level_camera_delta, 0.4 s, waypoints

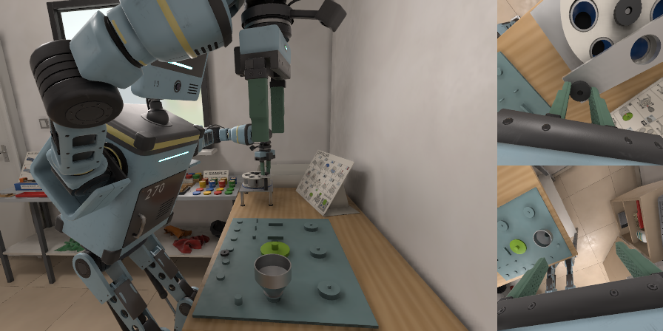R 31 24 363, 0 100 0, -29 0 -96, 110. L 79 325 1313, 0 100 0, 77 0 64, 30. Base. Camera 517, -1 21 98, 100 4 0

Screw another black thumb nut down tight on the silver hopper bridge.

R500499500 L500501500500595500490
